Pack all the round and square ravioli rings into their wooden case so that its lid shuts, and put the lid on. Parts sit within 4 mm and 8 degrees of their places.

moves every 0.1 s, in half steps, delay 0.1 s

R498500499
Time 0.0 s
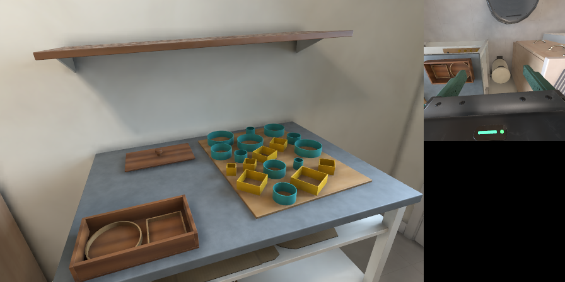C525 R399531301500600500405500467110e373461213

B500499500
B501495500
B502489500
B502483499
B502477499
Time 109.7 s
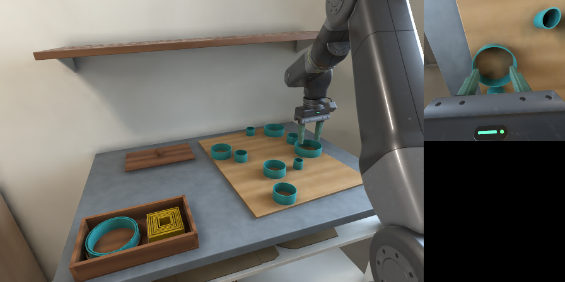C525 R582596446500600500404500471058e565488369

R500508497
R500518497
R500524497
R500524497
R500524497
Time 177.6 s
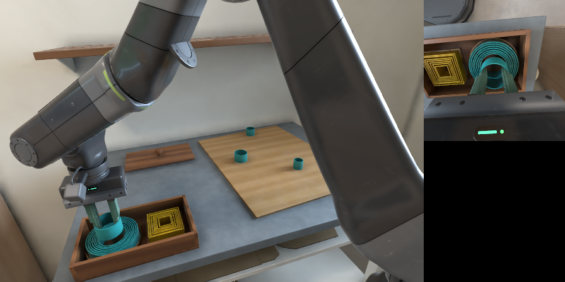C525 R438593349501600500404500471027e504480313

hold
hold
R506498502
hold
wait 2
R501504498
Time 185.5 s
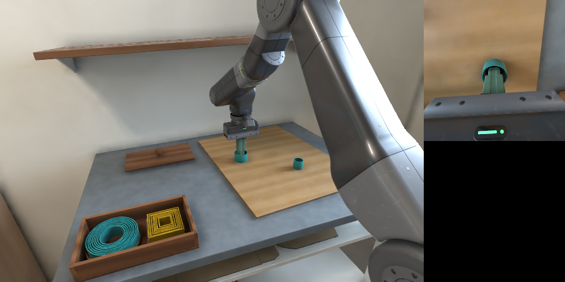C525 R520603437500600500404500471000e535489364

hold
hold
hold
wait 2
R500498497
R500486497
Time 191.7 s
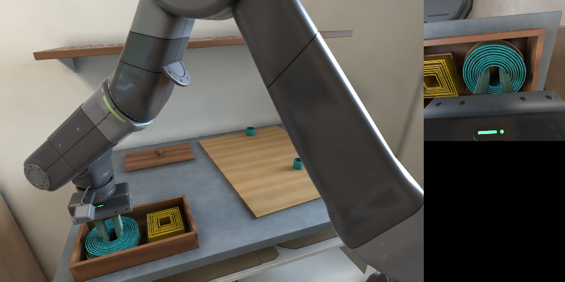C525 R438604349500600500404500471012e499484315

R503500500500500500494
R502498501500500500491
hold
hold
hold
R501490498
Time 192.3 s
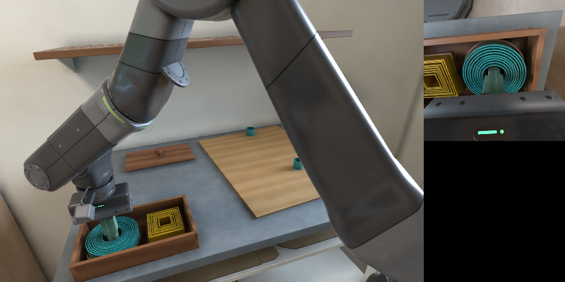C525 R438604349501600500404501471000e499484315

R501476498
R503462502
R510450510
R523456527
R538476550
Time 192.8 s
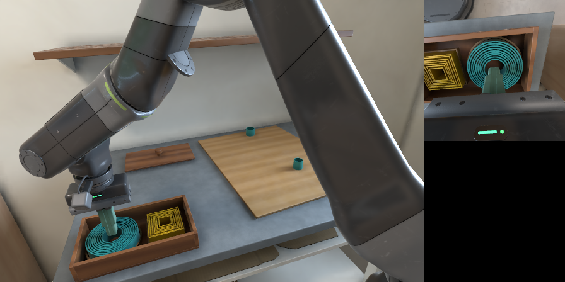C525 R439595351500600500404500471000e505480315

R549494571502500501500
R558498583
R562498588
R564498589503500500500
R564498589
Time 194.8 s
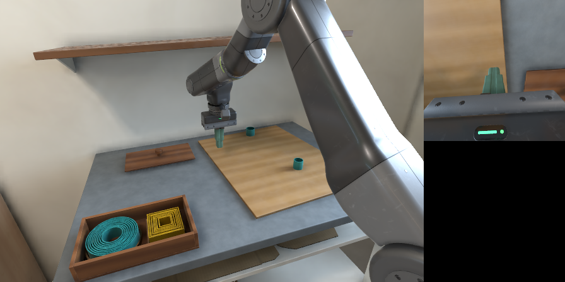C525 R505594445498600506404500471000e530492365

R562498588
R562498588504500501500
R562498588
R562498588
R562498588502500501500
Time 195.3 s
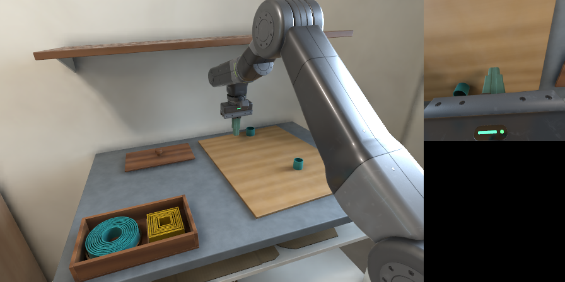C525 R522593470498600508404500471000e537506380

R560500587503500502500
R555500578
R544502562503500500500
R529506541
R514510518
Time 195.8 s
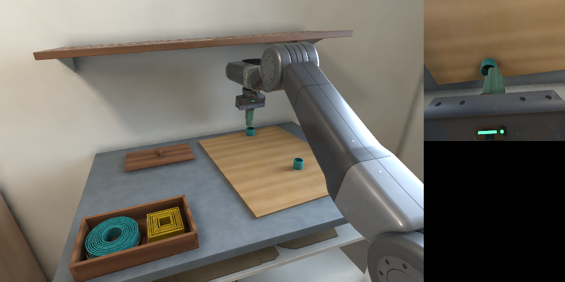C525 R536594490497600509404500471000e542525393

R505508504
hold
hold
R498498499
hold
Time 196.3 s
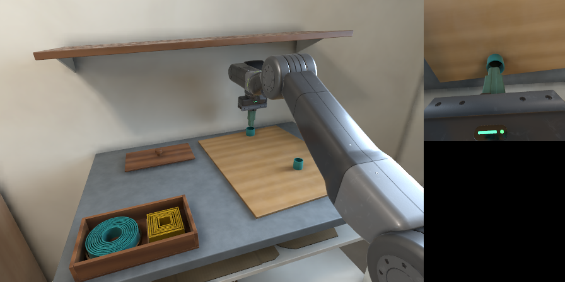C525 R537596492497599510404500471000e543527394

hold
hold
hold
R499498494
hold
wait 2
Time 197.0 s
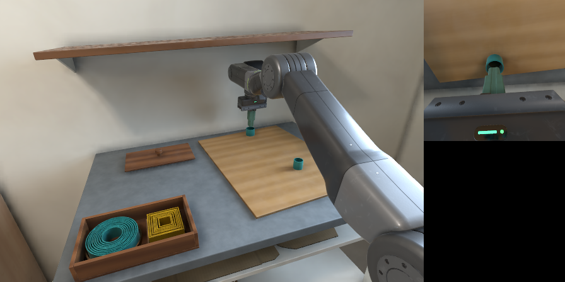C525 R537596491497599510404500471000e543526393

R500504497
R500510497
R500512497
R500514497
R500518497
R500520497
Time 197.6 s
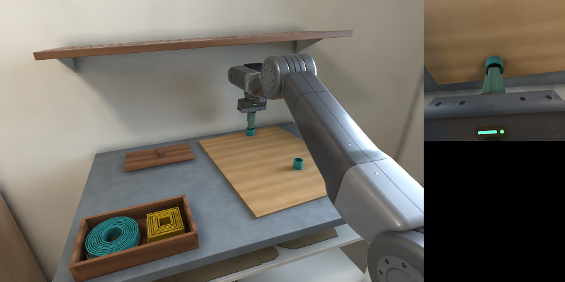C525 R537599491497599510404500471000e542527394

R500518497
R500514497
R501508498
hold
hold
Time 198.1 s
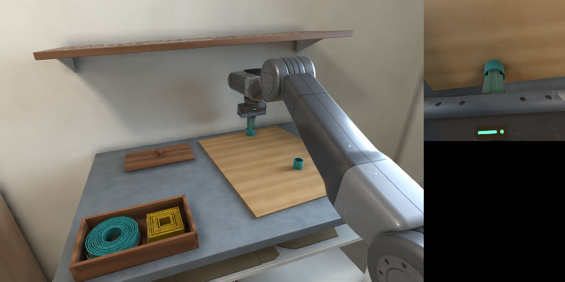C525 R537603491497599510404500471000e542528394

hold
R500498497500500500512
hold
hold
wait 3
R500490497
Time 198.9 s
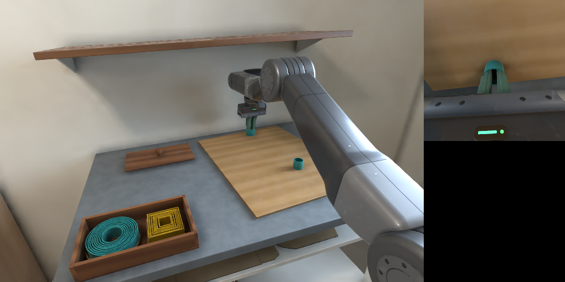C525 R537603491497599510404500471009e542528394

R500476497
R498458496
R498442493
R487446481
R472470457
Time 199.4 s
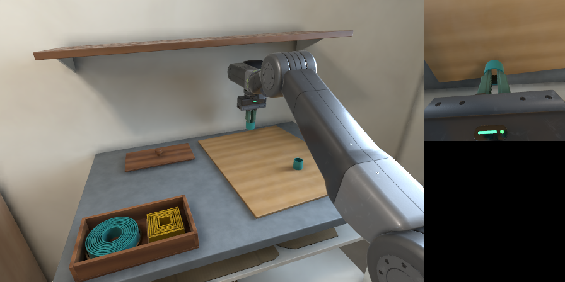C525 R535593490497599510404500471009e542523392

R457488434
R444494417
R440496409
R439498408
R439498408
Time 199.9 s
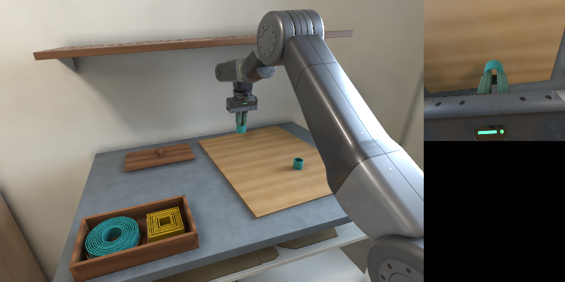C525 R521591469497599510404500471009e536501376

R439498408
R439498408
R439498408
R440498406
R440498406
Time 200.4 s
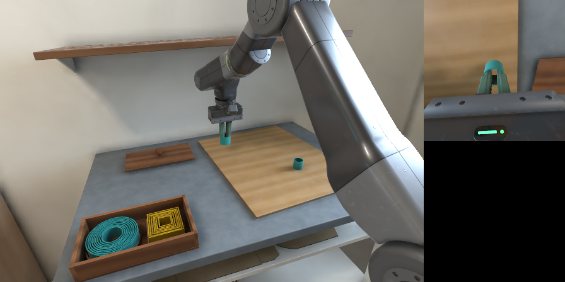C525 R504591444497599510404500471009e529488360

R439498408
R440500409
R440500409
R440498409
R439498408
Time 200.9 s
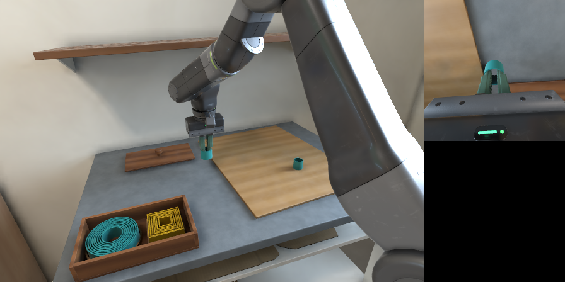C525 R486592419497599510404500471009e524481345

R439498408
R440498409
R442498407
R442500407
R440498409
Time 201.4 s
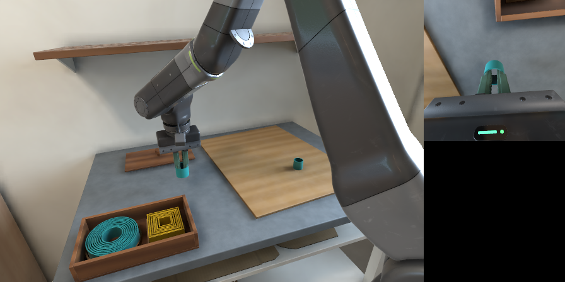C525 R469592394497599510404500471010e518477332

R440498409
R440498409
R440500409
R440500409
R442498407
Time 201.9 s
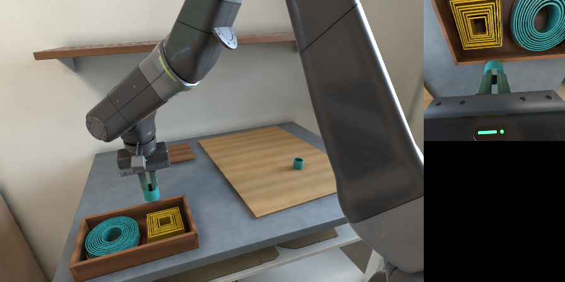C525 R452592370497599510404500471009e512477320

R443498409
R449498418
R455500432
R469502455
R487506478
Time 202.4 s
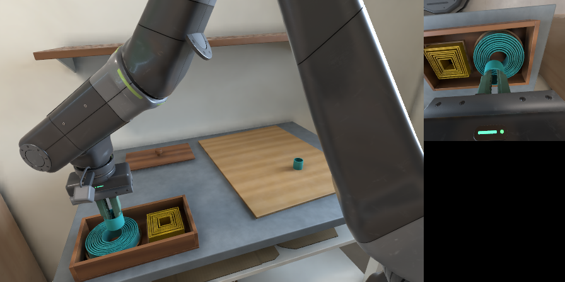C525 R439592350498599510404501471009e507478311

R498506493
R501504498
hold
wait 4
R503498502
hold
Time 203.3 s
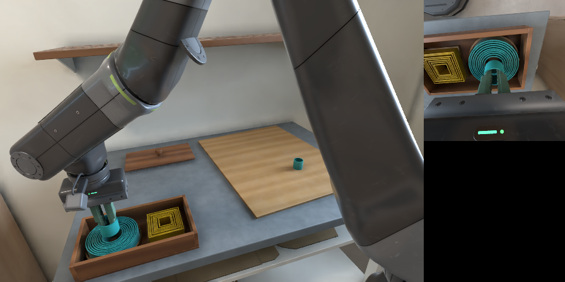C525 R438593349497599510404500471009e506479311

hold
hold
R503504500
R503508500
R503510500
R503510500
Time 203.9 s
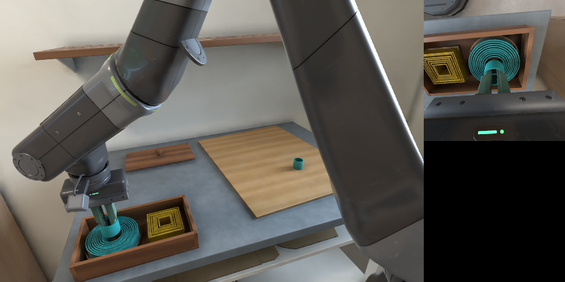C525 R438594349497599510404500471009e505479311

R503510500
R501510498
R501514498
R503518500
R503522500
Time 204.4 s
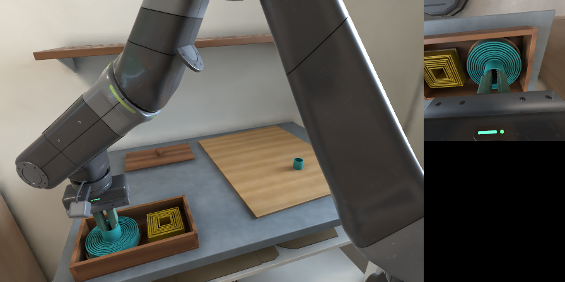C525 R438598349497599510404500471009e503481311

R503524500
R501520498
R503516500
hold
R502502501
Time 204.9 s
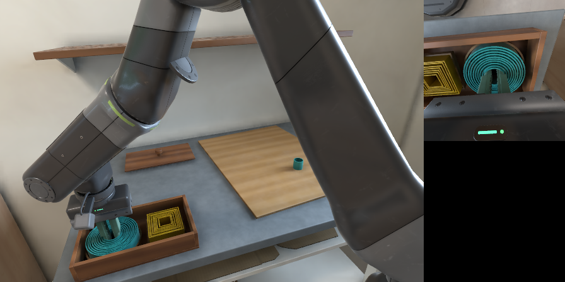C525 R438604349497599510404500471009e501483312

hold
hold
R501500498502500501495
R501500498502500501495
R503500500500500500495
hold
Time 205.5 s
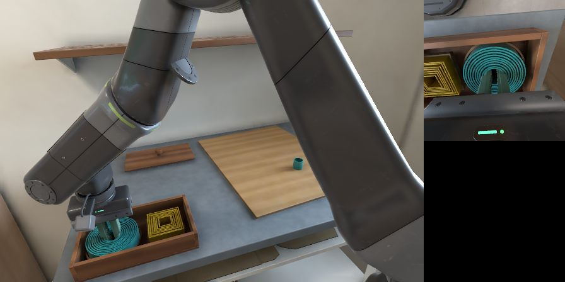C525 R438604349497599510404500471009e501483312

hold
hold
R500496500
R500482500
R503466500
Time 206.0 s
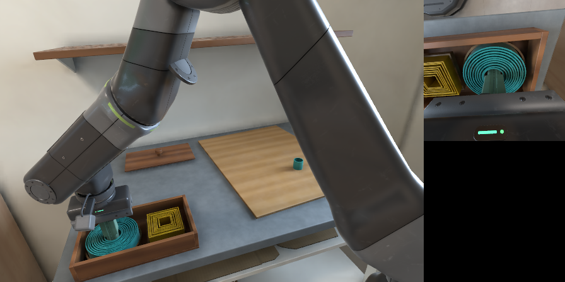C525 R438603349497599510404500471000e501482312

R512454504
R523452512
R548468526
R575488540498502499500
R589496551
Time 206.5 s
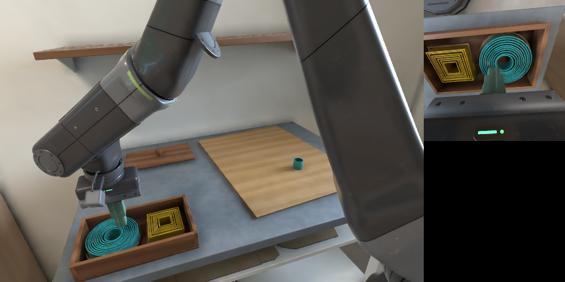C525 R448594354497600509404500472000e511476313

R597498554498500499500
R600498554
R600498554498500499500
R600498556497500498500
R600500556
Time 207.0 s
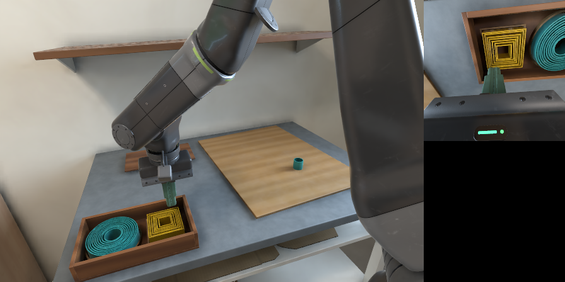C525 R475594369498600507404500472000e524471319

R600500554498500499500
R600498554498500499500
R600498556498500499500
R600498556498500499500
R598498555498500499500
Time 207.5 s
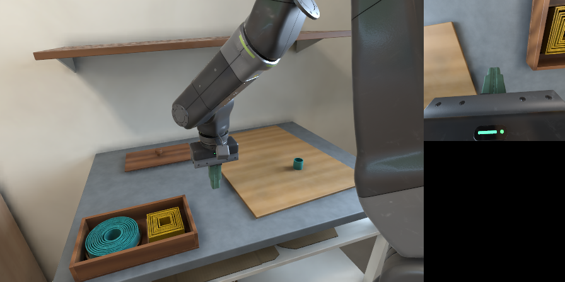C525 R502594384498600505404499471000e535469326

R598498555498500499500
R600500556
R600500556500500497500
R598498555498500496500
R598498555
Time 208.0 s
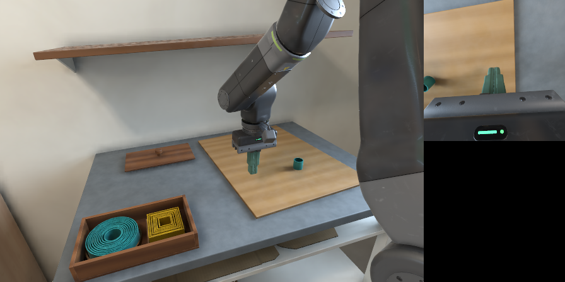C525 R529594399499600503404500471000e545469334

R598500555498500499500
R598500555498500499500
R598498555
R595500553498500496500
R583500546
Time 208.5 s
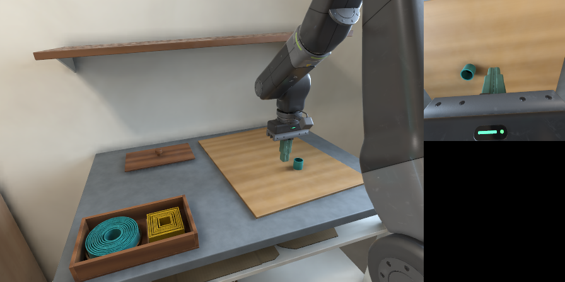C525 R556594414499600501404500471000e554473345

R563504536498502499500
R536508519
R515512506
hold
hold
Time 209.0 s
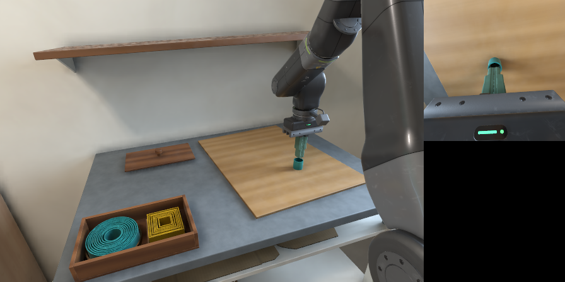C525 R565596419500600500404500472000e557475351

R498500499
hold
hold
hold
R498498496
hold
